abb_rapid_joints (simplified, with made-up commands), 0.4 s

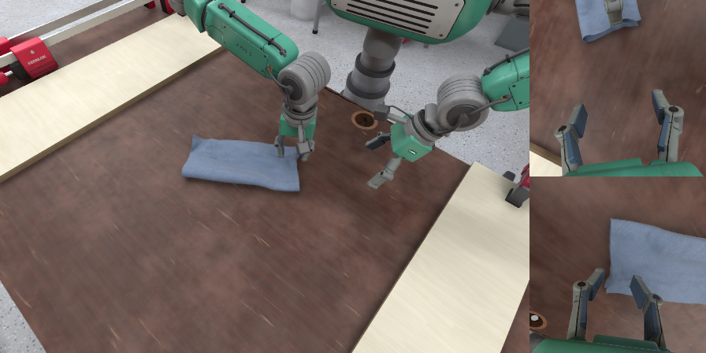R joints 91 18 81 97 -90 -81 58, 475 -52 805, -1 0 -100, 35 -94 0, 42. L joints 127 26 36 123 -81 -20 11, 434 121 831, 15 -40 -90, -93 -36 0, 93. Torso joints 226. Base. Camera 921 113 1386, -50 -27 -82, -50 87 2
T_ROB_R: MoveAbsJ [90.6,18.1,81.1,96.7,-90.4,-81.2,58.3], v10, fine, tool0;
T_ROB_R: g_MoveTo 42.3;
T_ROB_L: MoveAbsJ [127.3,26.3,36.0,123.1,-80.8,-20.3,10.5], v10, fine, tool0;
T_ROB_L: g_MoveTo 92.8;
Set_torso [226.1];
Set_base [0.0,0.0,0.0];

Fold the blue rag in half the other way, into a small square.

T_ROB_R: MoveAbsJ [90.2,16.4,79.5,96.3,-91.9,-80.6,59.7], v40, fine, tool0;
T_ROB_L: MoveAbsJ [127.2,26.3,36.1,123.1,-80.7,-20.4,10.4], v10, fine, tool0;
Set_base [0.1,0.1,0.0];
